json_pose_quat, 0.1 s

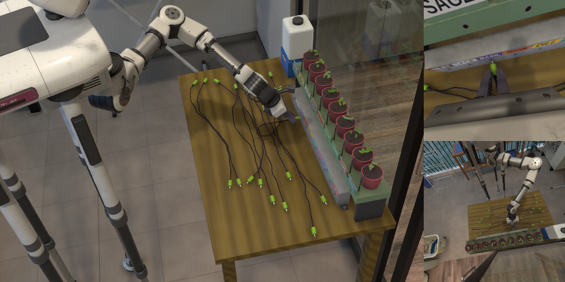R 819 -133 40, 54 -19 -82, -32 -95 1, 12. Base. Camera 37 -1233 1335, 27 64 -72, 88 -47 -10
{"arm": {"position": [0.819, -0.133, 0.040], "rotation": [0.052, 0.942, -0.154, 0.294], "gripper": 0.012}, "base": [0.000, 0.000, 0.000]}

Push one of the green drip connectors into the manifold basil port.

{"arm": {"position": [0.825, -0.135, 0.040], "gripper": 0.000}}
